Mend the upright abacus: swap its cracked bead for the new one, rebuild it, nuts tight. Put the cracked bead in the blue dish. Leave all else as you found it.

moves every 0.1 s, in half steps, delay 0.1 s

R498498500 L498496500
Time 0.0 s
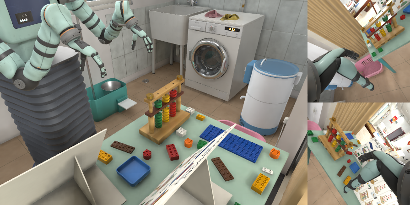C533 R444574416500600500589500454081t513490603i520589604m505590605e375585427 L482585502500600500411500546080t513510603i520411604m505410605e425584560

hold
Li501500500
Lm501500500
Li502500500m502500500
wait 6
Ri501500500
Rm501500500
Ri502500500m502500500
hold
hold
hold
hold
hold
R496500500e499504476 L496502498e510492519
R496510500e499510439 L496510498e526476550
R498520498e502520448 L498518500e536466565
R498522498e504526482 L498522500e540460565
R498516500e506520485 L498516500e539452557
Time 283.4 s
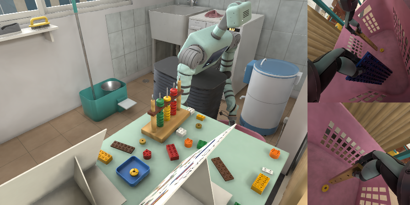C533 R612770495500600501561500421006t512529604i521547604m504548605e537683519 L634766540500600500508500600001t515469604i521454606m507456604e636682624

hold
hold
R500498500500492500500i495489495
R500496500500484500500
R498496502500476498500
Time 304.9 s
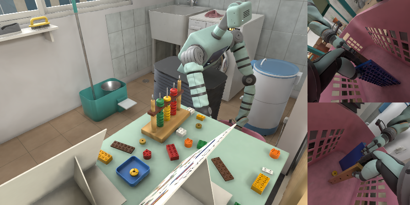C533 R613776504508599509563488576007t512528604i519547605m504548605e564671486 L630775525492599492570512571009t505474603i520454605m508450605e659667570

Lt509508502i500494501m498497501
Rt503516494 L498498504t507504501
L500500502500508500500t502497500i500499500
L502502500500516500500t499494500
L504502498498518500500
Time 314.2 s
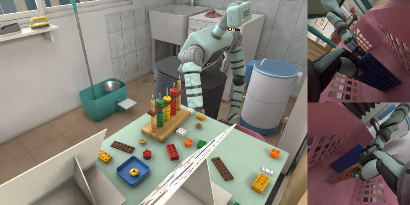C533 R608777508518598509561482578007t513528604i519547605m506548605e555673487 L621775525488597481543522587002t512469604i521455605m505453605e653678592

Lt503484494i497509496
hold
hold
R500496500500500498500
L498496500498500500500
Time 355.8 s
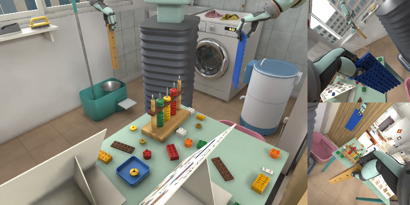C533 R449557495502600501575499433007t513528604i519547605m505547605e405460552 L586560454480598504597521491002t512470604i519455605m505454605e638485506

L500498502500500500500
hold
hold
hold
L498498500498504498500
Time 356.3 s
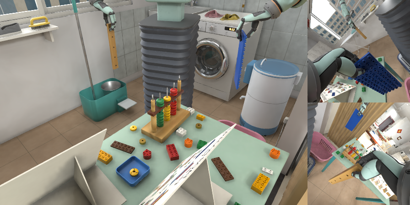C533 R449557495502600500575499433007t513528604i519547605m505547605e405459551 L586560454480598504597521491002t511469604i519456605m505454605e639485506

L498504496497508496500
L497512490495512493500
L496516485493516491500
L496518483491520489500
L496522481489522489500t502484494
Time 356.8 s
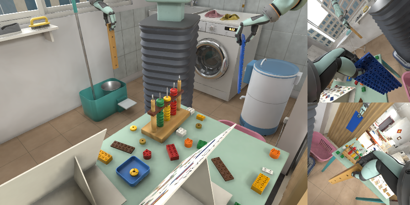C533 R449557495502600500575499433007t513528604i519547605m505547605e405459551 L585564451486599502597515479002t511469604i519456605m505454605e637488502

L496522479487522488500
L496522479490522487500
L494524481490524487500
Rt503517494i499492497 L494524481488524486500
L494522479490522487500
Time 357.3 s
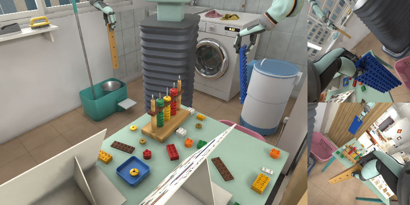C533 R449557495502600500575499433007t513528604i519547605m505547605e405459552 L585572443497600493589499455002t512469604i519456605m505454604e631495493

L496524479490522487500
L496524481490524487500
L496524481490524487500
L494522479487522488500
L494522479487522488500
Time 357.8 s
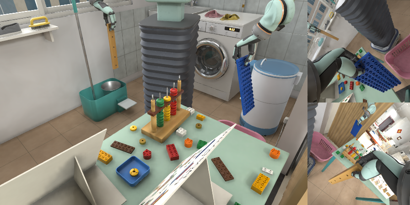C533 R449557495502600500575499433007t513528604i520547605m505547605e405459552 L584580437506599484577486438002t512469604i519456605m505454604e625499487

L496524481490522487500
L496524481490522487500
L496524481490524487500
L498524482490524487500
L496524479487522488500
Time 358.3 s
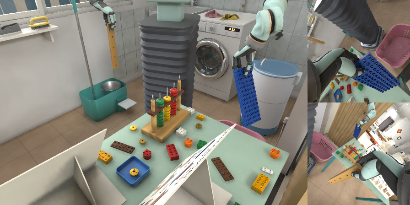C533 R449557495502600500575499433007t513528604i520547605m505547605e405459552 L584588431512595473559471425002t512469604i519456605m505454604e618503481

L496524479487522488500
L498524482490522487500
L496522483490522487500
L496518485491518489500
L497514488493514493500
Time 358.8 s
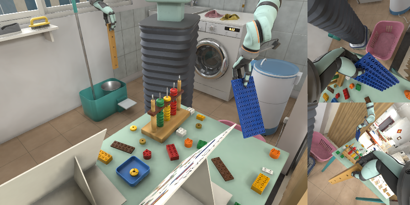C533 R449557495502600500575498433007t513528604i520547605m505547605e405459552 L583596424516590460537457418002t512470604i519456605m505454604e609508476

L499510492493512495500t503484494
L500506496495508495500
hold
L500498502
hold
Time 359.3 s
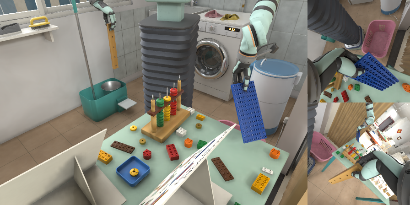C533 R449557495502600500575498433007t513528604i520547605m505547605e405459552 L583598422516588456530453417002t512470604i519456605m505454604e607509475

hold
hold
hold
hold
L498494504
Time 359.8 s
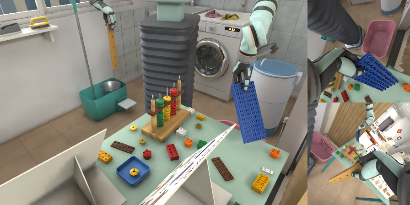C533 R448557495502600500575498433007t513528604i520547605m505547605e405459552 L583598422516588456530453417002t512470604i519456605m505454604e607509475

hold
hold
L500496502
hold
hold
L499504508496500498500
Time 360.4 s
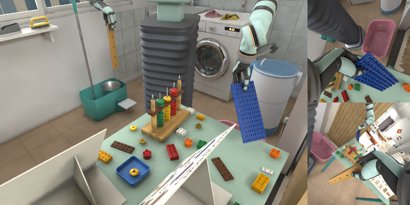C533 R449557495502600500575498433007t513528604i520547605m505547605e405459552 L583598422516588456530453417002t512470604i519456605m505454604e607509475

L497512512492498497500
L494516515488496497500
L491522521484494496500
L491524523485494494500
L491526523485494494500
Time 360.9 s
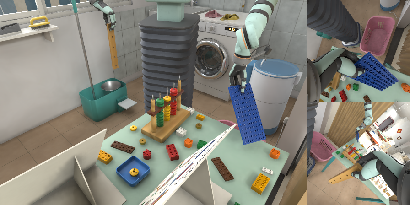C533 R449557495502600500575498433007t513528604i520547605m505547605e405459552 L582603425520584449531446422002t512470604i519456605m505454604e609510477

L494526519484496496500
L494522515486498496500
L496526514485500492500
L496530514483502490500
L494532513481504490500
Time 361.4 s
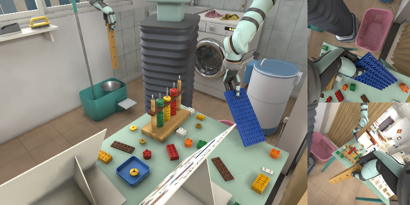C533 R449557495502600500575498433007t513528604i520547605m505547605e405459552 L580612429527573437529432433002t512470604i519456605m505454604e609514477

L494534515481502492500
L496536516481502492500
L497536512481502490500
L497536512481500492500
L497536512479500491500e479536504
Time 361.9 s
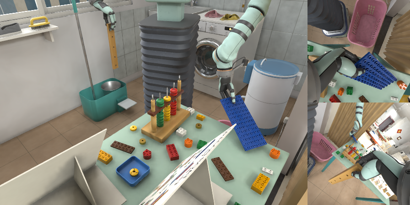C533 R448557496502600500575498433007t513528604i520547605m505547605e405459552 L579621431531560426522420444002t512470604i519456605m505454604e606521478

L497536510479502491500
L497536508481502492500
L499532510483500494500e469530502
L499524508484500496500e461512491
L497518506488500497500e455504487
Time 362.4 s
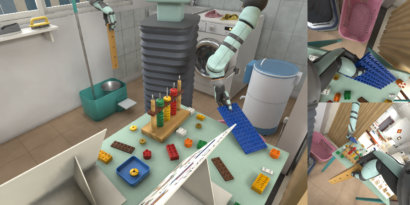C533 R448557496502600500575498433007t513528604i520547605m505547605e405459552 L579631433534544417516410459002t512470604i519456605m505454604e600531479

L500512504492500497500e454498484
Le471496488
L500496500498498498500
hold
hold
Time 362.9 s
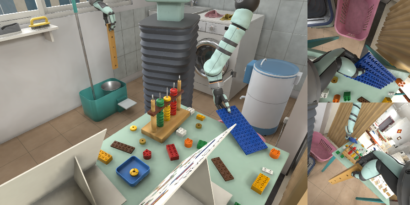C533 R448557495502600500575498433007t513528604i520547605m505547605e405459552 L578634433535537414514407465002t512470604i519456605m505454604e592531476

hold
hold
L502506504498500500500e480502496
L501514506494500499500e461506493
Rt501517494i499493497 L499518506492500497500e450510496
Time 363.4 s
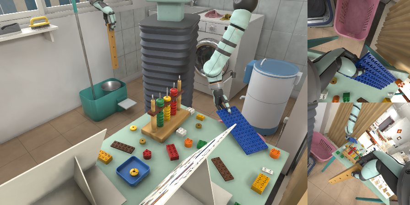C533 R448557496502600500575498433007t513528604i520547605m505547605e405459552 L579636433536536414513407466002t512470604i519456605m505454604e590531476

L502518504492500497500e448514500
L502518504492500497500e453518504
L502518504492500497500e463522508
L500516504494500497500e473524511
L500514504496500498500e482522512
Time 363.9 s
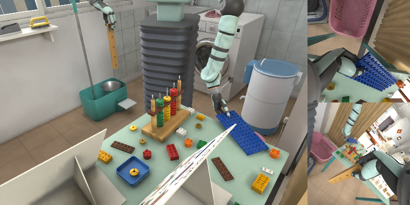C533 R448557496502600500575498433007t513528604i520547605m505547605e405459552 L579642434536529411511404473002t512470604i519456605m505454604e578535476

L500512504496500500500e486520512
L500512504494500499500e488520513
L502510504494500497500t501484494m500506498
L500510502496500498500
L500510502496500500500
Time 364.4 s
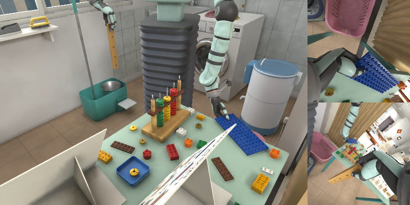C533 R448557496502600500575498433007t513528604i520547605m505547605e405459552 L579645434537524410509403478002t512470604i519456605m506454604e574541480

L502510504496500500500
L502504502
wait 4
Lt500491498i499504499m499503499
Lt499500500i500501500m500501500
Lt500501500i500499500m500499500
Lt500501500i500499500m500498500
Lt500501499i500498499m500497499
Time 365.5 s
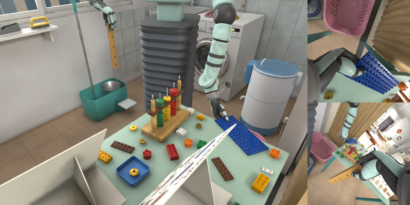C533 R448557496502600500575498433007t513528604i520547605m505547605e405459552 L579648434537523410509403479005t513472605i519455605m506454605e574544482

Lt500502500i500497500m500497500
Rt503517494m499493496 Lt500509499i500490500m500490500
Lt500516500i500485501m500485501
Lt500512500i501487500
Lt500505500i501492500
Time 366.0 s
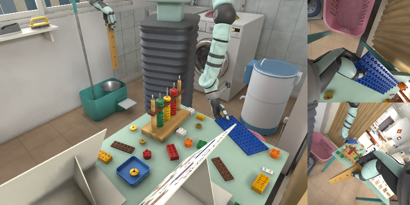C533 R448557496502600500575498433007t513527604i520547605m505547605e405459552 L579648434537523410509403479023t513480604i519445605m506444605e574544482

hold
Li500498500m499499500
Rt501517494m500495498
hold
L499496506
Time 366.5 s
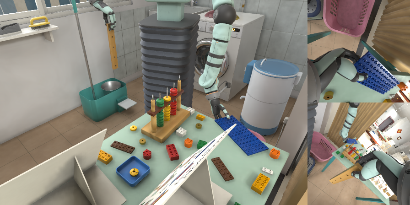C533 R448557496502600500575498433007t513528604i520547605m504547605e405459552 L579648434537523410509403479036t513485604i520436605m505437605e574544482

L496496514502500500500
L494496519504500500500e489490493
L493496523506500503500e487488490
L493492527508500503500e491484489
L492490533510500503500e494480487
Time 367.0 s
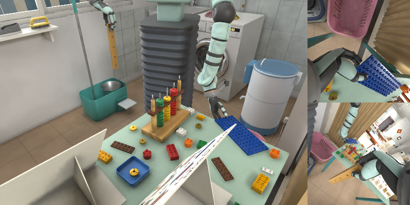C533 R448557496502600500575498433007t513528604i520547605m505547605e405459552 L577647440536527411510404475036t513485604i520436605m505437605e572541480

L492484533512500503500
L494474530515500506500
L501456526523498509500e534440468
L505438525531498510500e559422465
L507428523533500510500e570414472
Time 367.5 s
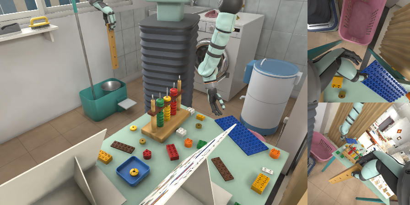C533 R448557496503600500575498433007t513528604i520547605m505547605e405459552 L576638448534546418516411457036t513485604i520436605m505437605e579526472

L510424521533500512500e569414482
L512416516533500512500e566410490
L513404510529500512500e567404498
L518396504525498509500e571408511
L520392500523498507500e568412520
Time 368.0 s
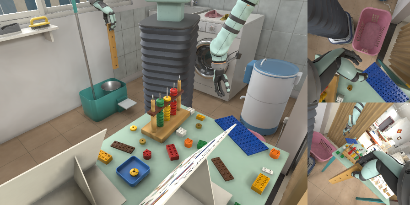C533 R448557496503600500575498433007t513528604i520547605m505547605e405459552 L579618452528569433524427436036t513485604i520436605m505436605e594506470

L520392498523500507500e571422531
L520396500523500509500e575438543
L518404500521500509500e567456544
L514426500517500506500e548470536
L508450499510500503500e522482519
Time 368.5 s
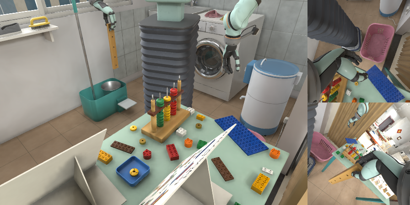C533 R449556496502600500575498433007t513528604i520547605m505547605e405459552 L583591453523583449529444422036t513485604i520436605m505436605e615487480

L502478500504500500500
hold
hold
hold
R502500504 L502502502e502510500
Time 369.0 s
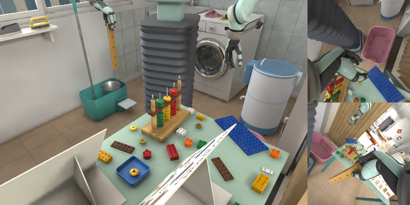C533 R448557495502600500575498433007t513528604i520547605m505547605e405459551 L584587453522584451529447421036t513485604i520436605m505436605e618484483

R502514504e503514494 L502514502e511532505
R500530502e503528492 L502528502e519556508
R500542500e501540490 L500540502e519568506
R500548500e499544490 L500548500500500500500e516570504
R500542502i498492497m500493497e499542492 L500544500e512564503
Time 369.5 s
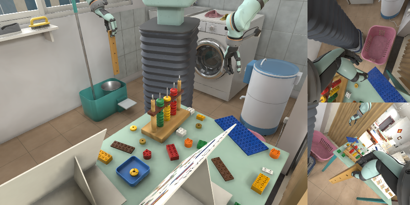C533 R449567495502600501575499433007t513528604i520547605m505548605e405467549 L584597453522585452529447420036t513485604i520436605m505436605e622498484

R500536504e499536494 L500536502500500500500e512554503
R500530504500500500500e501532494 L500530504e510548503
R500530504e501534494 L500530504e510550503
R500534504e499538494 L500534502e511556505
R500532502e498536496 L500532502e513556506
